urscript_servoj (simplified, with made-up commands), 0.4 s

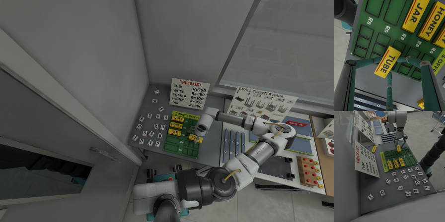R joints 81 69 -110 119 -108 68 -99, 347 -275 63, 0 0 -100, 89 -46 0, 52, tips 0 -33 199, 27 16 199, -27 16 199. Torso joints 449. Base. Camera 41 -19 1154, 45 -5 -89, -12 -99 -1
servoj([1.4201, 1.2091, -1.9153, 2.0787, -1.8829, 1.1818, -1.7238])
rq_move(180)
set_thumb([0.000, -0.033, 0.199])
set_index([0.027, 0.016, 0.199])
set_middle([-0.027, 0.016, 0.199])
set_torso([0.449])
set_base([0.000, 0.000, 0.0000])

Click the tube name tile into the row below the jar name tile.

servoj([1.4141, 0.8923, -1.8953, 2.0518, -1.8868, 1.2301, -1.5060])
rq_move(211)
set_thumb([0.000, -0.022, 0.197])
set_index([0.016, 0.009, 0.196])
set_middle([-0.016, 0.009, 0.196])
